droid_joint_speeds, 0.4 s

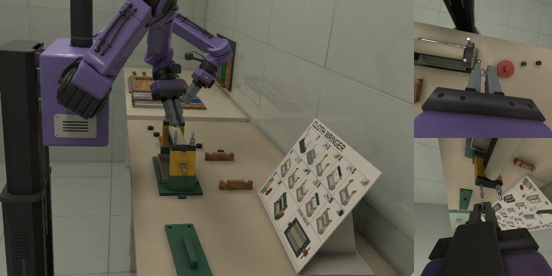R joints 149 6 64 124 -26 -97 3, 323 -67 236, 25 -46 -85, 87 49 0, 15. L joints 140 37 35 102 2 -113 72, 399 231 229, -52 0 -86, 0 100 0, 15. Torso joints 756. Base. Camera 146 -1285 605, 21 92 -32, 98 -19 8

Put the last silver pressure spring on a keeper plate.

[-0.01, -0.01, -0.01, -0.01, -0.01, 0.01, 0.00, 1.00, 0.00, -0.08, 0.10, 0.12, 0.02, 0.13, 0.09, 1.00, 0.002, 0.000, 0.000, 0.000]
